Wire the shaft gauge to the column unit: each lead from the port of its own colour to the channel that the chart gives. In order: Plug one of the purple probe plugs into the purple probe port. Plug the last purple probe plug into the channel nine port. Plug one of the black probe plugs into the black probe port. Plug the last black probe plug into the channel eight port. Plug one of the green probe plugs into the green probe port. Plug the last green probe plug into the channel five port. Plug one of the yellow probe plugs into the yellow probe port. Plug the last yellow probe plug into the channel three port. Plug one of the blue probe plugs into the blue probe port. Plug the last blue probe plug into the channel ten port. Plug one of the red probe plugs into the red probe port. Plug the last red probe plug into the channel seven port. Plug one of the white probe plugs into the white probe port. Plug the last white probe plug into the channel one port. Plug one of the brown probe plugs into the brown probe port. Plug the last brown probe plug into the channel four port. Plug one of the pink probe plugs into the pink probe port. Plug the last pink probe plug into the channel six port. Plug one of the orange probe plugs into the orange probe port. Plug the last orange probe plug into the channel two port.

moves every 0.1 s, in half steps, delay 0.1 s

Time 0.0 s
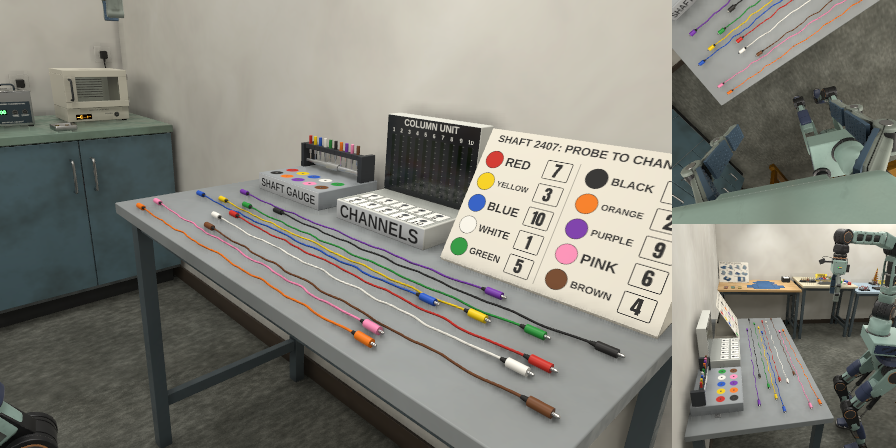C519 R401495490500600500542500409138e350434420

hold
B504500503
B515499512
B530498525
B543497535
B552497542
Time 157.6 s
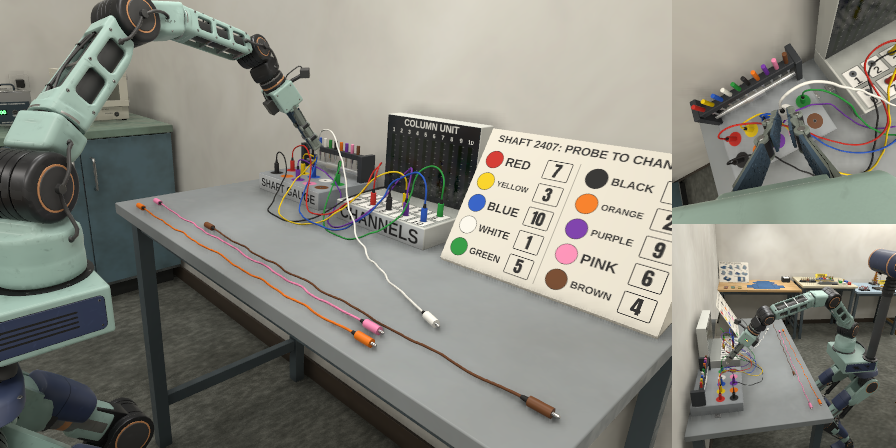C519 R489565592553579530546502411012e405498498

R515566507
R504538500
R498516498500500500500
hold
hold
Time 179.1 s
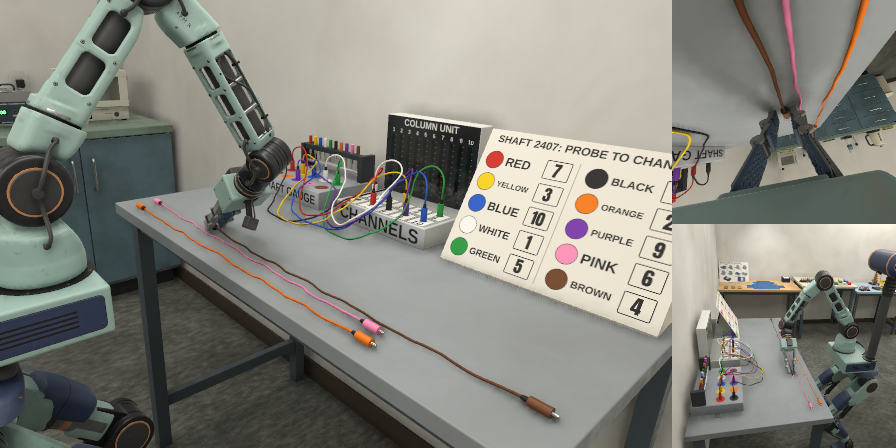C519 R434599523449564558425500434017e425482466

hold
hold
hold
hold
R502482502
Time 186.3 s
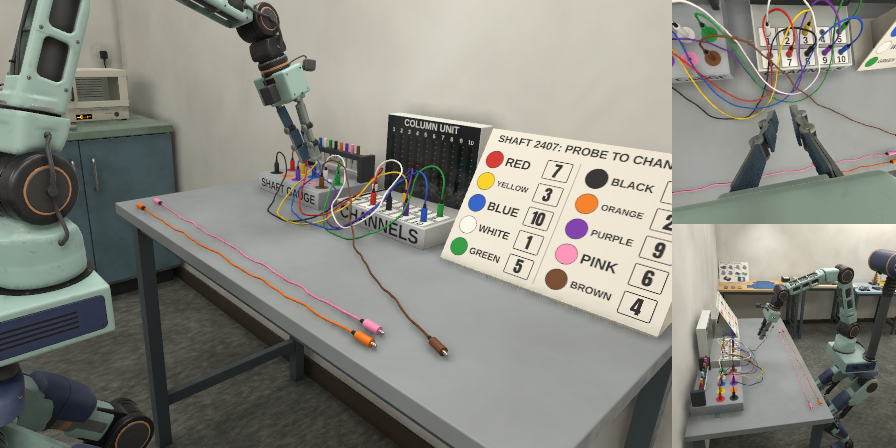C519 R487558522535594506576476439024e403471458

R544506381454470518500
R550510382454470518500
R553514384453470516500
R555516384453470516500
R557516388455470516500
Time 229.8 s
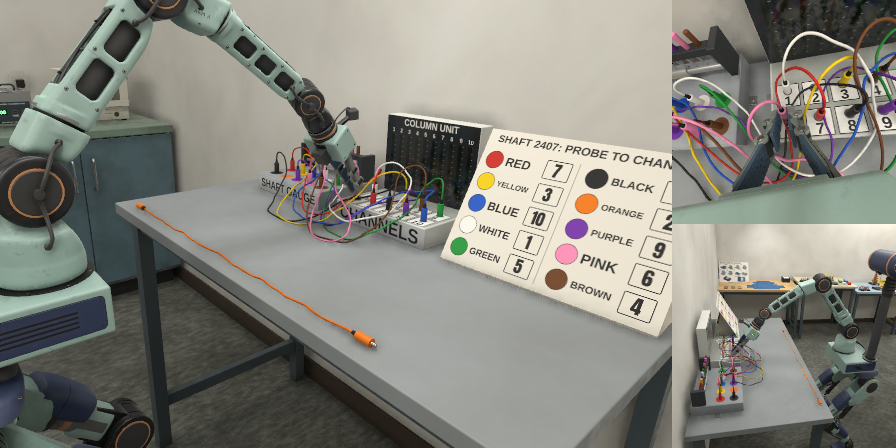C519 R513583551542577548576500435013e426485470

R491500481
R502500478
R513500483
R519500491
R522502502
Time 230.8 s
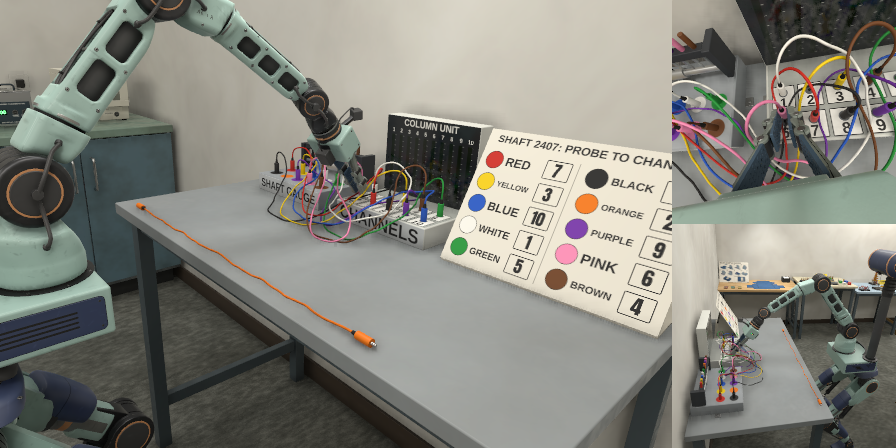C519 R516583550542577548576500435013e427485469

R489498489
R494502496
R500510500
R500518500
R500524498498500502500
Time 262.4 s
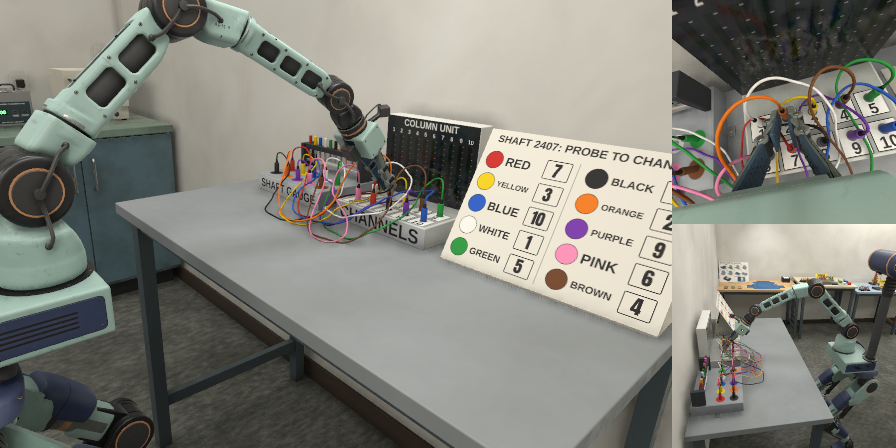C519 R533581548548577542566500425013e432492476

R500518500
R500524500
R498532498
R498536498498500504500
R498536498
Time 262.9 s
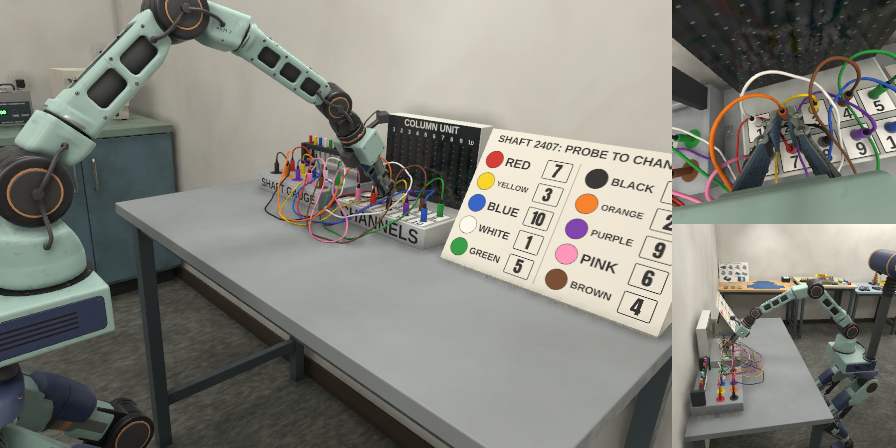C519 R533584548549576543566500425013e433493476

R496534498
hold
R498534498494500506500
hold
hold
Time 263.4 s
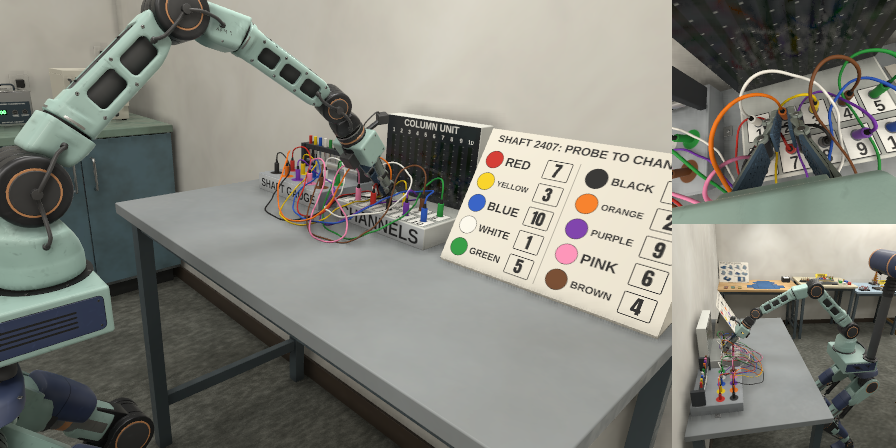C519 R533584548549576543566500425013e434493476

R498522498
R500510500498500504500
R500504500
R500500500
R500498500
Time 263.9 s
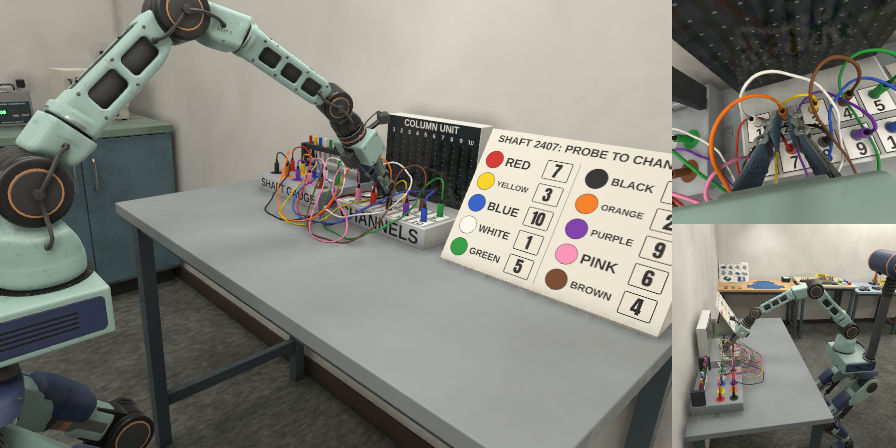C519 R533584548548577543566500425013e433493476

R500498500500500500511
hold
hold
hold
R498500500
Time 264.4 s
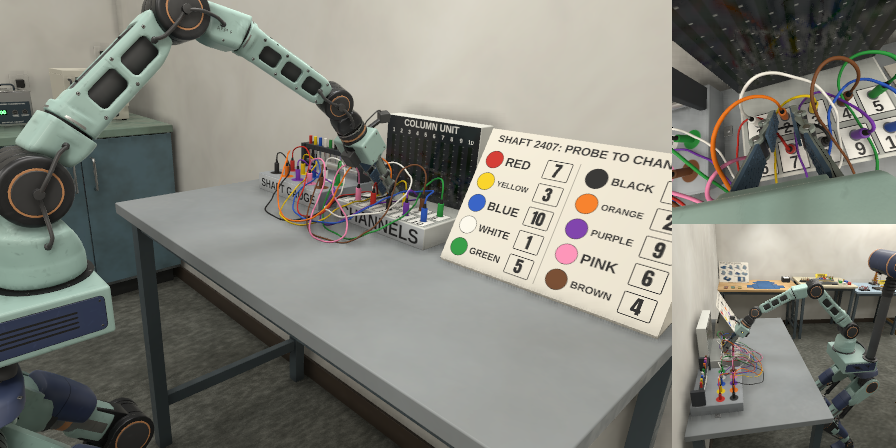C519 R533584548548577542566500425024e433493476

R492488495
R485470487
R472442476
R461422465
R451410454
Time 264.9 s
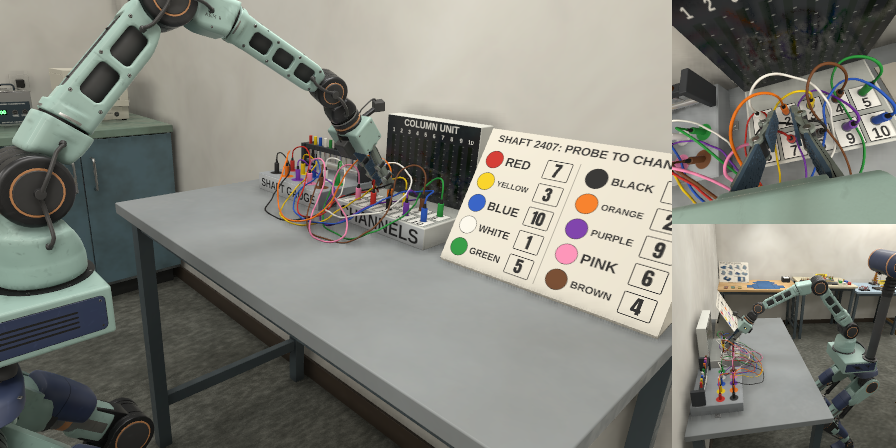C519 R527572544548577543566500425024e426485470

R446410450498500500536
R442414449
R440420449500500502500
R449432454
R459448463
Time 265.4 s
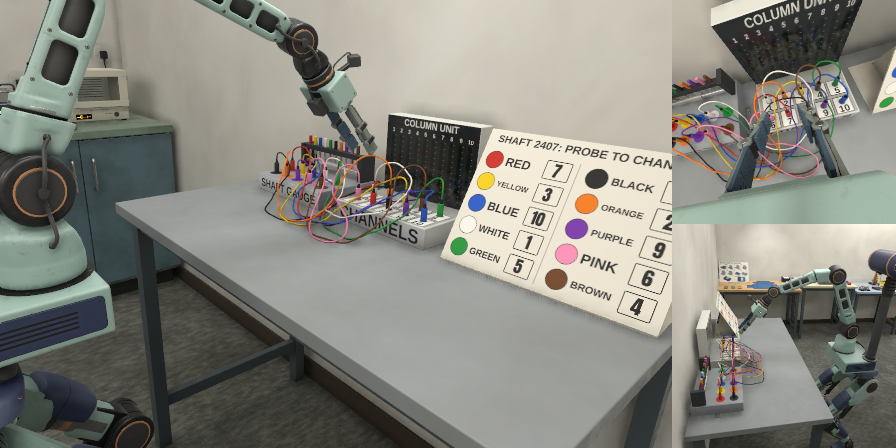C519 R513552531548576543566500425056e411473458

R474470478
R487484487
R494496496
hold
hold
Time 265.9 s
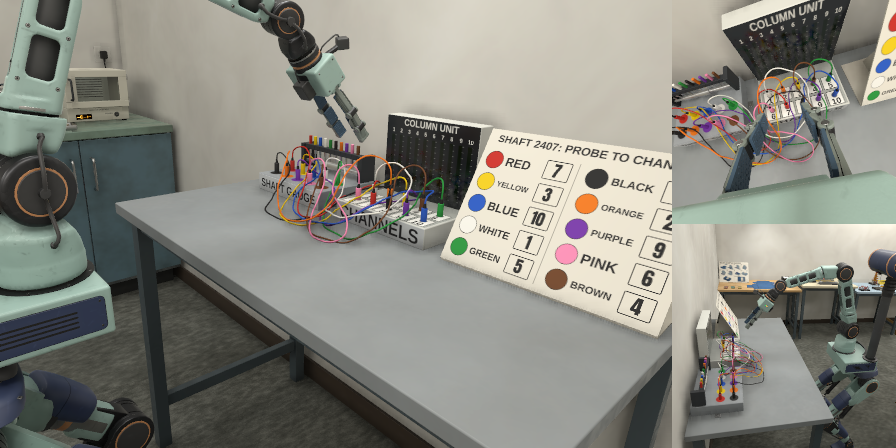C519 R508546526548577542566500425060e404470450

hold
hold
hold
hold
hold
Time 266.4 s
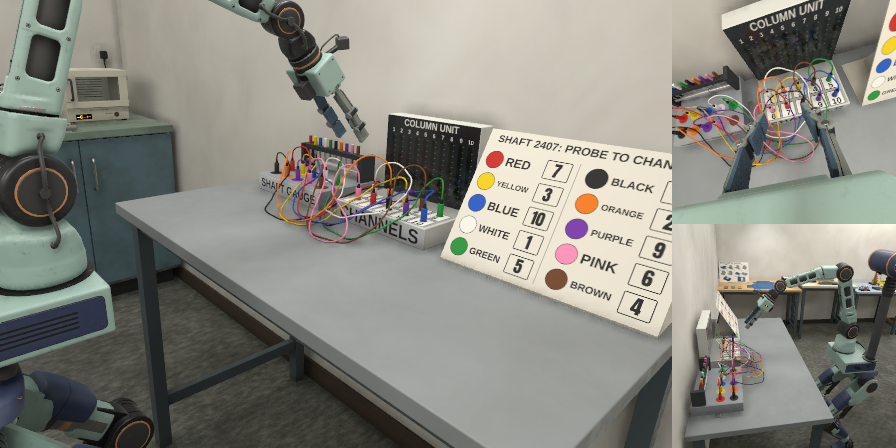C519 R508546526548577542566500425060e404470450

hold
hold
hold
hold
hold
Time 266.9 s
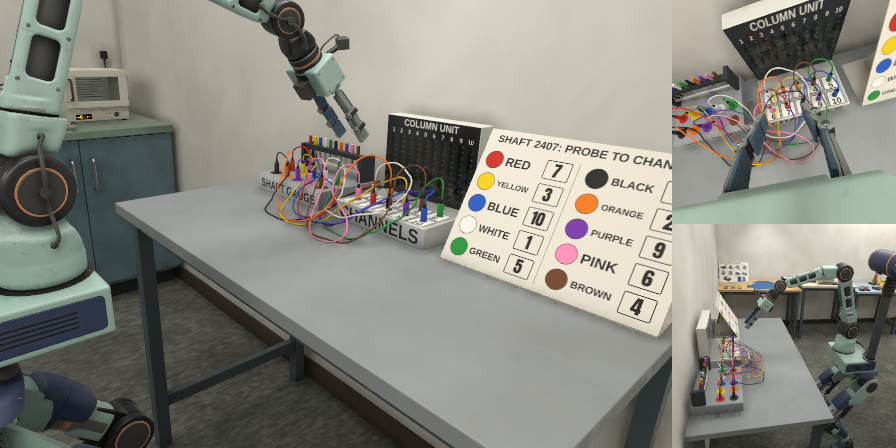C519 R508546526548577542566500425060e404470450

done
